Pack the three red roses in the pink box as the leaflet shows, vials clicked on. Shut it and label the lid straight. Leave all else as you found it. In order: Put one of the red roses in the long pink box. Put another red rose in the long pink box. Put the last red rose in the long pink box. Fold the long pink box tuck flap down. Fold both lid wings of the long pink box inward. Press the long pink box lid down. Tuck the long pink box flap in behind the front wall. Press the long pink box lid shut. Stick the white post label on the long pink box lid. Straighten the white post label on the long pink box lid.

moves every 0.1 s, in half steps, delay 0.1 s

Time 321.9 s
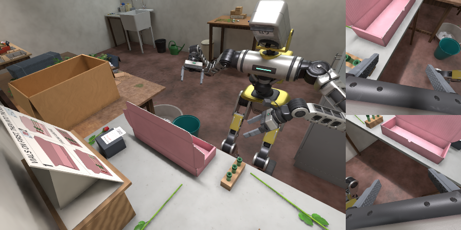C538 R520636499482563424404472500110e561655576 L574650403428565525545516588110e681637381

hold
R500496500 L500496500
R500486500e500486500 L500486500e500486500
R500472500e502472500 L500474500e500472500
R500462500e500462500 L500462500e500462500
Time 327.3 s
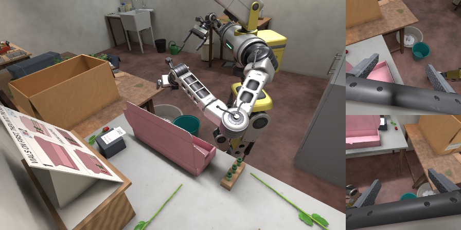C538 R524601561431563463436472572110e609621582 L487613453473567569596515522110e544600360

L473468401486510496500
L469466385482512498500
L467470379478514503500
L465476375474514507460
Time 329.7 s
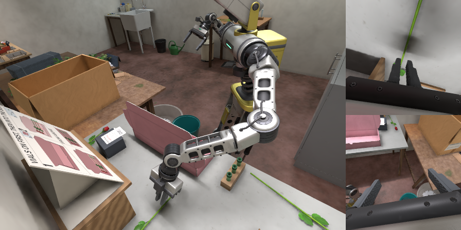C538 R524601561431563463436472572110e609621582 L474666331468592479574511434014e561597351

hold
hold
L498506500
L496514498
L492526496
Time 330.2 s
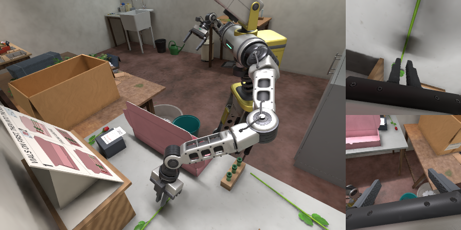C538 R524601561431563463436472572110e609621582 L474667331468592479574511434014e560597351

L488532494
L486538492
L486540492
L488534494
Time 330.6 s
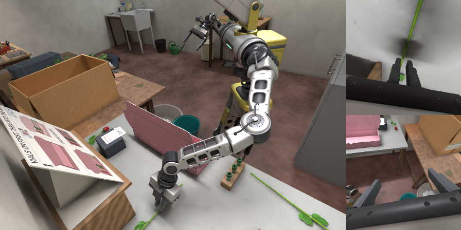C538 R524601561431563463436472572110e609621582 L471675330468593479574511434014e555602355

L490524494
L494516496
L496510498
hold
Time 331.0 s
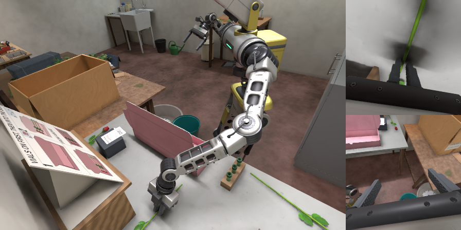C538 R524601561431563463436472572110e609621582 L469680329468592479574511434014e553604357

hold
L500502500500502500486
hold
hold
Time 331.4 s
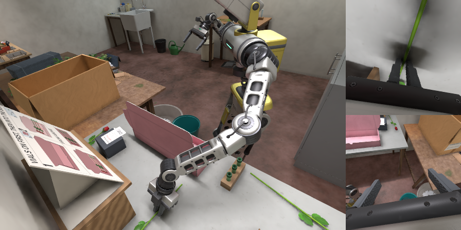C538 R524601561431563463436472572110e609621582 L469680329468592479574510433014e553604357

hold
hold
L498502500
hold
hold
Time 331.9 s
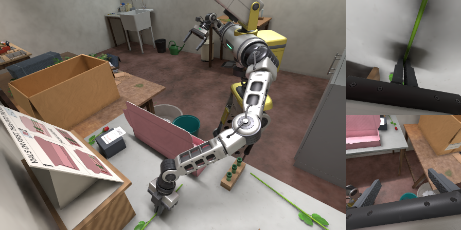C538 R524601561431563463436472572110e609621582 L469680329468592479574510433005e552604357

L500494500
L502486500
L504470498504494500500
L506454498512488500500
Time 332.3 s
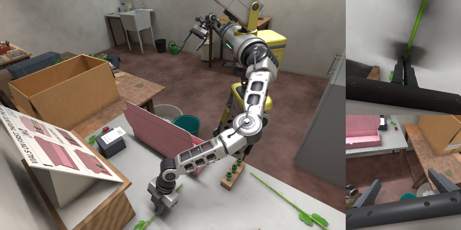C538 R524601561431563463436472572110e609621582 L470676329468593480575511435005e554603356

L510438498524480501500
L514428502536472501500
L516420502546466503500
L518418502552462503500
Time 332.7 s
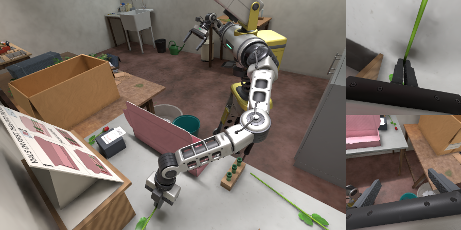C538 R524601561431563463436472572110e609621582 L473661329469595498586527456005e557597352

L518418500556460505500
L518420502560462508500
L518420502560466510500
L518420500560468512500
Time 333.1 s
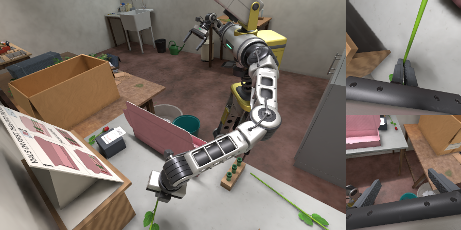C538 R524601561431563463436472572110e609621582 L477643329460587529591542499005e561592350

L520424501562470514500
L520426501564474516500
L522428501564476518500
L524428501564480518500
